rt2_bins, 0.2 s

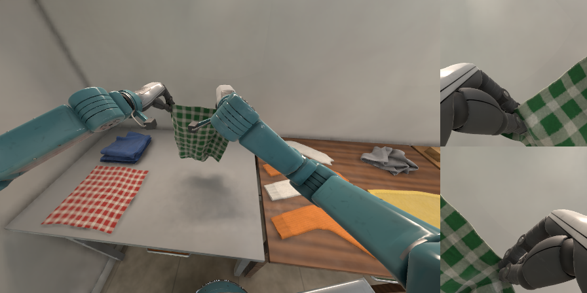R 561 -87 1169, 58 -9 -81, 80 -12 59, 0, tips 15 43 125, 22 52 126, 4 46 125. L 607 86 1169, 52 -29 -80, -75 31 -59, 0, tips 14 -46 125, 22 -52 126, 5 -52 126. Base. Head -9 43. Camera 136 -12 1411, 72 -11 -68, -15 -99 0

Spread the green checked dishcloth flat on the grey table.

0 147 123 126 128 126 129 255 128 128 128 128 128 128 128 128 128 147 123 126 130 126 129 255 128 128 128 128 128 128 128 128 128 128 128 128 128 128
